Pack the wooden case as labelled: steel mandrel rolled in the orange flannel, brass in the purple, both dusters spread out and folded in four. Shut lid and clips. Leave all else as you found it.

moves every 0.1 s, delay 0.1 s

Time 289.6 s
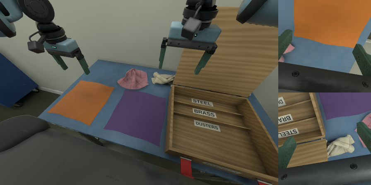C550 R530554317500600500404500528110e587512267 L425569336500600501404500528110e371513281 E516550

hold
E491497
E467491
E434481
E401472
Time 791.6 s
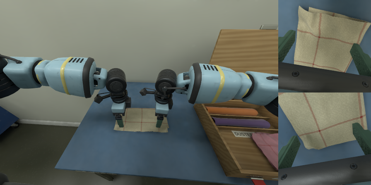C542 R520607316500600500516500599096e590542286 L476606318500600500503500600100e404534298 E505542

hold
R499500500500503500500 L497499500500500500497
R498499501500506500500 L493498501
R497498501500510500500 L489496502500500500493
R496498501500513500497 L487495503500501500489
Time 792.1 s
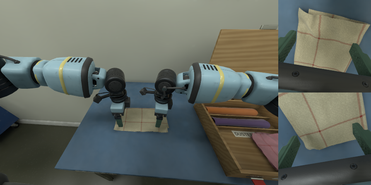C542 R520607316500600500520500598096e589542287 L474606318500600500503500600097e402533297 E505542

R495498501500515500500 L485495502
R495498501500516500500 L483495502500501500494
R494498501500517500500 L483495502
R493499501500517500497 L483495502500500500494
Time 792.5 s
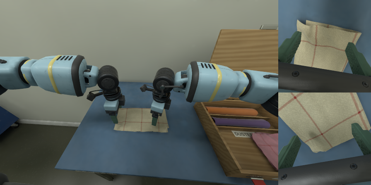C542 R518606317500600500544501590093e587541288 L467603319500600500504500600080e395533294 E505542

R493499502500517500500 L484495502500500500500
R492499502501517500500 L484494502500501500496
R491500501501517500500 L485495501
R491500501500517500497 L485495501500501501496
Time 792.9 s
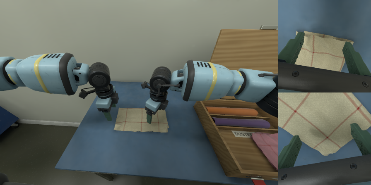C542 R515605318499600500563500577090e585541288 L461601320501600500505500600070e391533292 E505542

R490501502500517500500e489495503 L485495501
R489501502500517500500e488496503 L486495501500501500496e490496492
R488500502500517500500 L486496500
R488500502500517500497 L486496501500501500495
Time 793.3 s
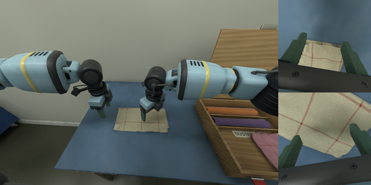C542 R510605318500600500581500558087e580539290 L455599320500600500506500600062e386532288 E505542

R488500502500517500500 L486496500
R487501501500517500500 L487496500500501500497
R487501501500517500500 L487496500
R488501501500517500496 L488496500500501500495
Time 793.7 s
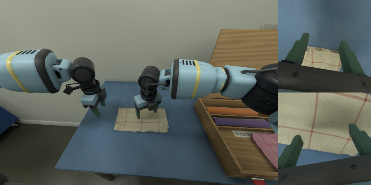C542 R505605319500600500594500535084e575540291 L449597320500600500507500600054e381532285 E505542

R489501502501517500500 L488496500
R490502501501516500500 L489496500500500500497
R491505501500514500500 L491496500
R493508501500511500500 L493497500
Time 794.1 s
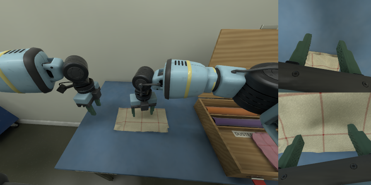C542 R500606320500600500599500511080e570540292 L444595320500600500508500600046e377532282 E505542

R495509500500508500500 L494498500
R496507500500506500500 L496499499
R497504500 L498499499
hold
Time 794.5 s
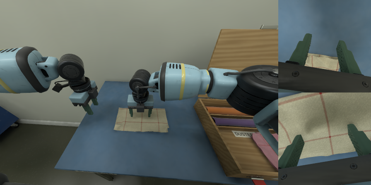C542 R498609320500600500600500497080e568542292 L441594320500600500508500600046e375532280 E505542

hold
hold
R501505499500501500500
R502510498
R502512498
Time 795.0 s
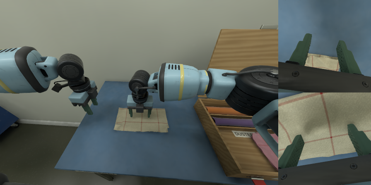C542 R497610320500600500600500496080e568542292 L441594320500600500508500600046e375532280 E505542

R501511500
R500510500
R500508500
R500506500
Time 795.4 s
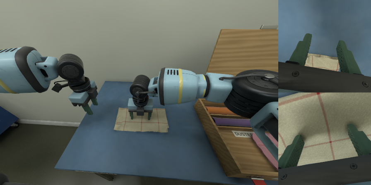C542 R498615319500600500600500496080e568545293 L441594320500600500508500600046e375532280 E505542

R500505500
hold
hold
R501505500500500499490
hold
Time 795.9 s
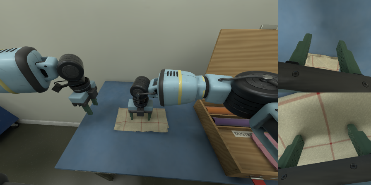C542 R498616319499600500600501496080e568545293 L441594320500600500508500600046e375532280 E505542

hold
R501505500500500499497
hold
hold
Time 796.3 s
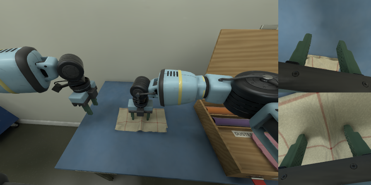C542 R498616320499600500600501496067e568545293 L441594320500600500508500600046e375532280 E505542

R501505500499500499490
hold
R501504500500500499497
hold
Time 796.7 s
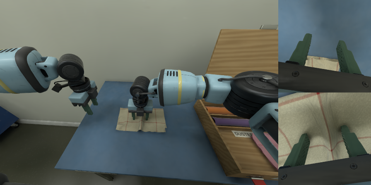C542 R498616320499600500600501496055e568545293 L441594320500600500508500600046e375532280 E505542

R501505500500500499490
hold
R502505499500500499497
hold
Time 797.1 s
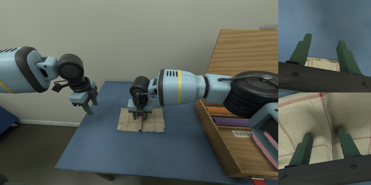C542 R497616320499600500600501496043e568545293 L441594320500600500508500600046e375532280 E505542

R501505500499500500490
hold
R501504500500500499497
hold
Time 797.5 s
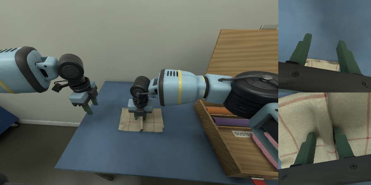C542 R498616320499600500600501496033e568546293 L441594320500600500508500600046e375532280 E505542

R501505499500500499490
hold
R501505500499500500497
hold
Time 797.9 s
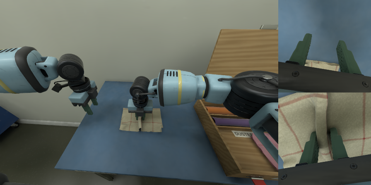C542 R498616320500600500600500496021e568545293 L441594320500600500508500600046e375532280 E505542

R501505500500500500490
hold
R501505499500500499494
R501505499500500499494
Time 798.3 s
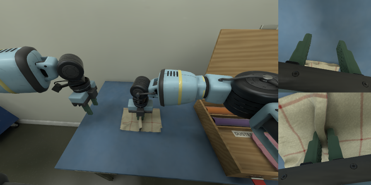C542 R498616320499600500600501496012e568545293 L441594320500600500508500600046e375532280 E505542

R500505500500500500495
R500505500499500500495
R501504499499500500495
hold
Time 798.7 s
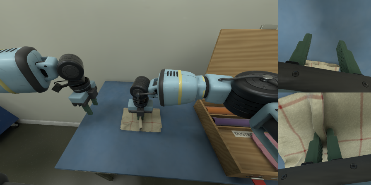C542 R498616320499600500600501495010e568545293 L441594320500600500508500600046e375532280 E505542

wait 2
R500504500
hold
R500503499
R500502499
R500501500
R500500500
hold
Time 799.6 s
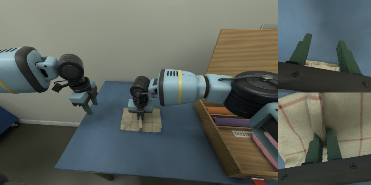C542 R498616319500600500600500495009e568545293 L441594320500600500508500600046e375532280 E505542

R500499500
R500498500
R500498500
hold
hold
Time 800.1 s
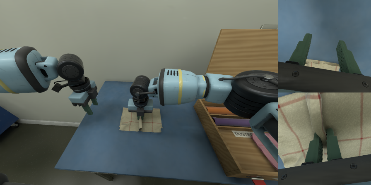C542 R498615319500600500600500496009e568545293 L441594320500600500508500600046e375532280 E505542

R500498500
R500495500
R500492500
R500490500
R500486500
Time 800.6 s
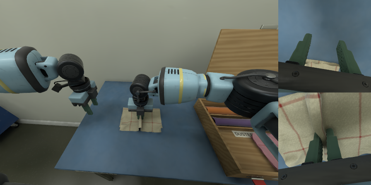C542 R498613319500600500600500496009e568544293 L441594320500600500508500600046e375532280 E505542

R501482500e500487499
R502478499
R504475497500501500500
R507473496
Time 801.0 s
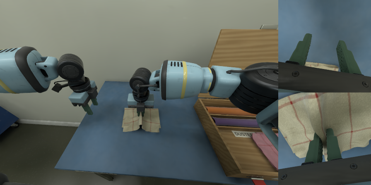C542 R498606319500600500600500496009e569539292 L441594320500600500508500600046e375532280 E505542

R509471496
R510473495
R512477494
R514480492500501500500
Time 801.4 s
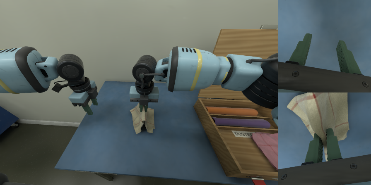C542 R502594317500600500600500495009e573533290 L441594320500600500508500600046e375532280 E505542

R516483491
R519485489499501500500
R522487486
R524490485500501500500
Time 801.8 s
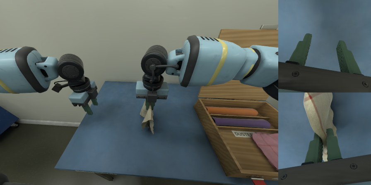C542 R509586313500600500600500494009e581529287 L441594320500600500508500600046e375532280 E505542

R523492486500501500500
R518495489
R513497492
R507498496
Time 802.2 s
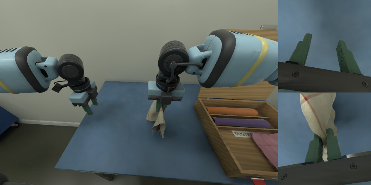C542 R518582307499600500600501492009e591527283 L441594320500600500508500600046e375532280 E505542

hold
hold
hold
hold
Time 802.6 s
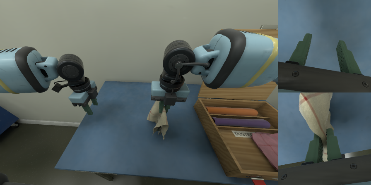C542 R520582306500600500600500492009e593527282 L441594320500600500508500600046e375532280 E505542

hold
hold
hold
hold
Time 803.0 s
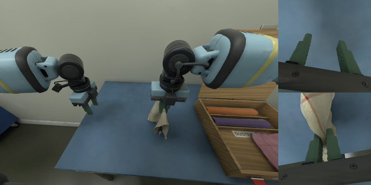C542 R520582306500600500600500492009e593527282 L441594320500600500508500600046e375532280 E505542

hold
hold
hold
hold
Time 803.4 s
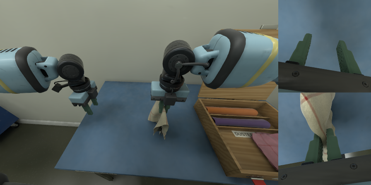C542 R520582306500600500600500492009e593527282 L441594320500600500508500600046e375532280 E505542

hold
hold
hold
hold
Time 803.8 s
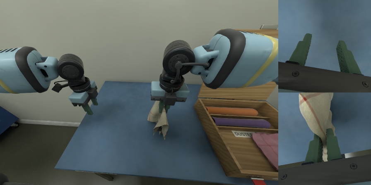C542 R520582306500600500600500492009e593527282 L441594320500600500508500600046e375532280 E505542

hold
hold
hold
hold
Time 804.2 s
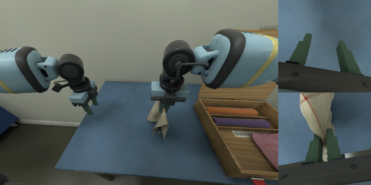C542 R520582306500600500600500492009e593527282 L441594320500600500508500600046e375532280 E505542

hold
hold
hold
R506500498
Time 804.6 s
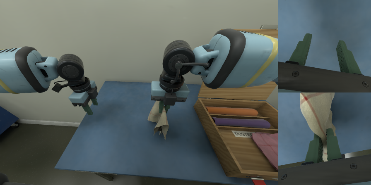C542 R520582306500600500600500492009e593527282 L441594320500600500508500600046e375532280 E505542

R512500495
R520500491e518497489
R525500489
R530501487
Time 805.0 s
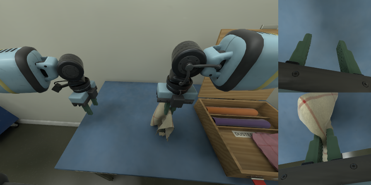C542 R526582304500600500600500492009e597526279 L441594320500600500508500600046e375532280 E505542

R533501485
R534501485499500500500
R533502485499501501500
R533503484500500503500
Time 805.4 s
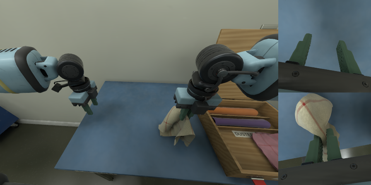C542 R540582297499600500600501492009e610528271 L441594320500600500508500600046e375532280 E505542

R533503483500500503500
R533503485500500503500
R532504487500500503500e526509466
R531504490500500504500e525510464
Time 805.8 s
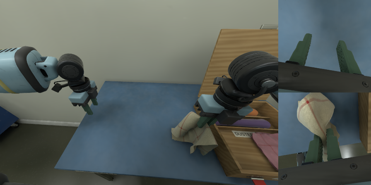C542 R555584291494600501600506492009e624533257 L441594320500600500508500600046e375532280 E505542

R530503492500500505500e521512465
R530503493500500505500e519514465
R529503494500500505500e516512466
R527503495500500505500
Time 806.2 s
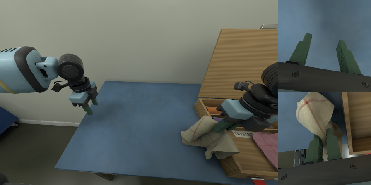C542 R568585287487599501599513492009e634538242 L441594320500600500508500600046e375532280 E505542

R526504496500500505500
R525505497500500504500
R525505497501500504500
R524505497501500504500
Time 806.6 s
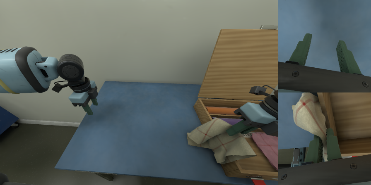C542 R579587285480598501598520492009e639543229 L441594320500600500508500600046e375532280 E505542

R523506498500500504500
R522508499500500504500
R521510499500500504500
R519512498501500503500
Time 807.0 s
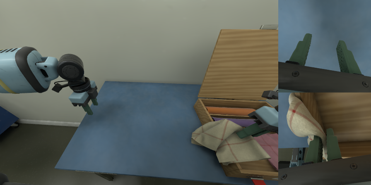C542 R590591285473596502596527492009e641547217 L441594320500600500508500600046e375532280 E505542

R518514498501500502500
R516515498500500502500
R515516499
R514515499
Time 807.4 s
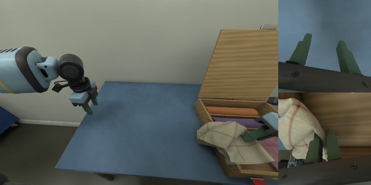C542 R597597284470595502595530492009e641549212 L441594320500600500508500600046e375532280 E505542

R514514498500500499500
R512513498500500498500
R509512499
R507509500500500499500
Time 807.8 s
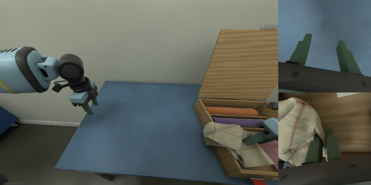C542 R601602283471596502595529493009e641549210 L441594320500600500508500600046e375532280 E505542

R505506500500500499500
R502503500
hold
hold
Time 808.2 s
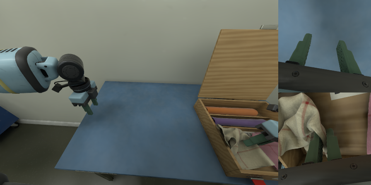C542 R603605283472596502596528492009e641550209 L441594320500600500508500600046e375532280 E505542

hold
R500500500
hold
hold
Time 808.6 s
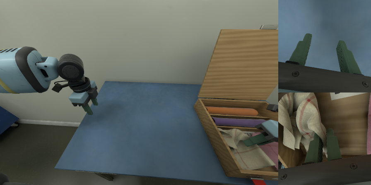C542 R603605283472596502596528492009e641550209 L441594320500600500508500600046e375532280 E505542

hold
hold
R500496500
R500491500 L501500501500500498500
R499484500500500499500 L502499501500500497500
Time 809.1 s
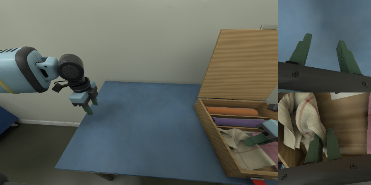C542 R603603283472596502596528492009e641550209 L441594320501600500508500600046e375532280 E505542

R497479500 L502499502499500496500
R496474501 L502498502499500495500
R495472502500500499500 L503498503500500494500
R492468503 L504497503500500493500
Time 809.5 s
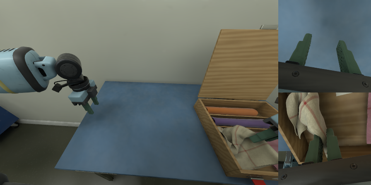C542 R602592284474597502596526492009e641548211 L442593321508600499508500600046e374534279 E505542

R490466503 L504497503499500492500
R486463504 L504498503499500492500e495501495
R482462505499500499500e497489520 L504497504500500491500
R478463506e496485523 L504496504500500491500
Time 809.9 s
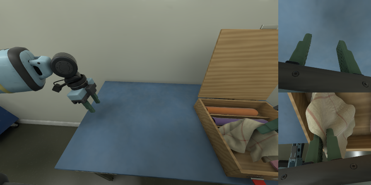C542 R597579285475597502596525492009e641546215 L444592322519598498508500600046e372535277 E505542

R476467507e496483522 L505496504499500491500
R473473508500500500500 L505497504499500490500
R470477510500500499500 L505495505499500490500
R465481514 L505496504499500489500
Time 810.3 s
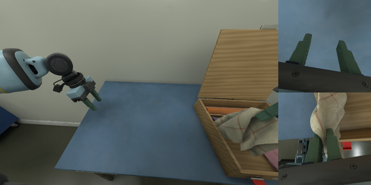C542 R584564289476597502597524492009e638538229 L446590324534594497508500600046e369537275 E505542

R461482517 L506496504499500489500
R458484519 L506496505499500489500
R456487520500500499500 L506495505499500489500
R456491521e477480536 L505495505500499489500
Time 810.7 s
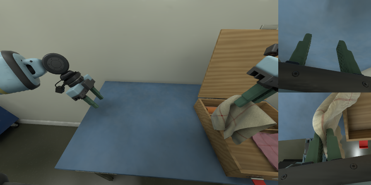C542 R569558295477597501597523492009e633532241 L449589326548588495509500600046e368540274 E505542

R457494521 L505495504500499489500
R457496520 L505495504499500489500
R457498521 L505495505499500490500
R457498523501500501500 L505495505499500490500
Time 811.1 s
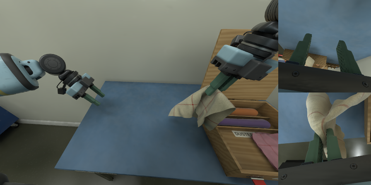C542 R550555304478597501597522492009e622524257 L451586328561579495508500600046e367543273 E505542

R457498523 L505495504499500490500
R458499523e466489526 L504495504500500490500
R459499522 L504495504500500491500
R462499521501500501500 L504496504499500491500
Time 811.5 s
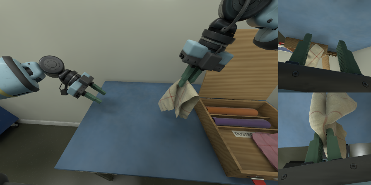C542 R532555314477597501597523492009e607520270 L453584330572569494508500600046e366546272 E505542

R465500519 L504496503499500491500e500503500
R469500518 L503497502500500493500
R471500516501501501500 L502497503500499495500
R472501515 L502498502499500496500
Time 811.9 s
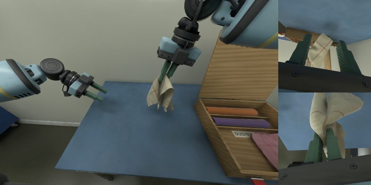C542 R516555324476597502597524492009e590518280 L454582331580559494508500600046e366548272 E505542

R474501514500500501500 L502498501500500496500
R478501512 L502498501500500496500
R482501510 L501498501500500496500
R487500508501500501500 L501499501500500497500
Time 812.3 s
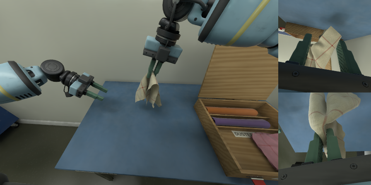C542 R506555329475597501596525492009e580519284 L455581332584554493508500600046e366550272 E505542

R492501506
R496500503
hold
hold
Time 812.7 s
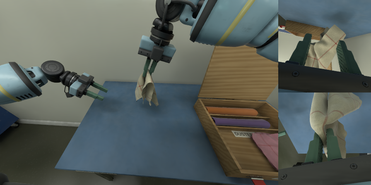C542 R503555331474597502596526492009e577519285 L455581332584553493508500600046e366550272 E505542

hold
hold
hold
hold
